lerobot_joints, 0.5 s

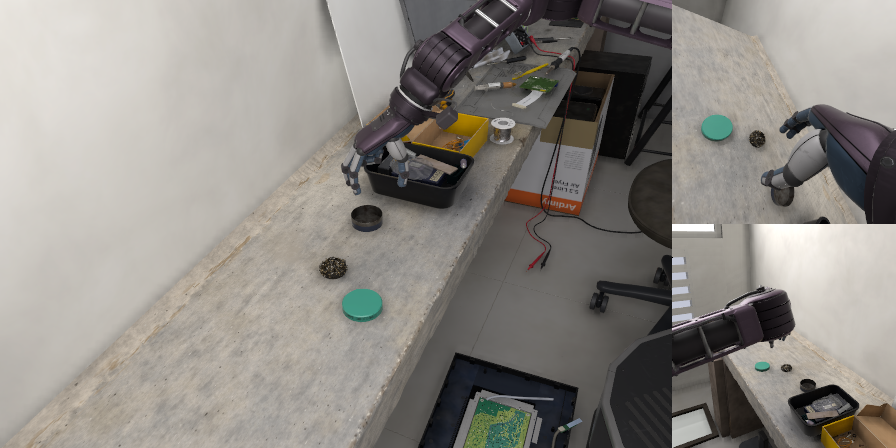R joints 112 52 -121 85 76 -52 53, 607 -303 767, -1 0 -100, 98 -21 -1, 58, tips 13 5 105, 20 74 105, 5 75 106, -8 33 55, -18 33 50. Torso joints 417. Camera 843 416 1253, -18 -79 -59, -96 28 -9
{"j1.pos": 112.3, "j2.pos": 51.7, "j3.pos": -121.4, "j4.pos": 85.0, "j5.pos": 76.1, "j6.pos": -52.5, "j7.pos": 53.0, "grip.pos": 71, "thumb_x.pos": 12.6, "thumb_y.pos": 4.5, "thumb_z.pos": 104.6, "index_x.pos": 19.8, "index_y.pos": 74.3, "index_z.pos": 105.4, "middle_x.pos": 5.2, "middle_y.pos": 75.0, "middle_z.pos": 105.5, "ring_x.pos": -8.4, "ring_y.pos": 33.3, "ring_z.pos": 55.4, "little_x.pos": -18.2, "little_y.pos": 33.0, "little_z.pos": 49.8, "t1.pos": 416.6}

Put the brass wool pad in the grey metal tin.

{"j1.pos": 92.2, "j2.pos": 36.1, "j3.pos": -117.3, "j4.pos": 51.7, "j5.pos": 79.9, "j6.pos": -41.6, "j7.pos": 48.2, "grip.pos": 72, "thumb_x.pos": 12.7, "thumb_y.pos": 3.9, "thumb_z.pos": 104.5, "index_x.pos": 19.8, "index_y.pos": 74.6, "index_z.pos": 105.4, "middle_x.pos": 5.1, "middle_y.pos": 75.3, "middle_z.pos": 105.3, "ring_x.pos": -8.5, "ring_y.pos": 33.5, "ring_z.pos": 54.7, "little_x.pos": -18.0, "little_y.pos": 33.1, "little_z.pos": 50.1, "t1.pos": 416.6}
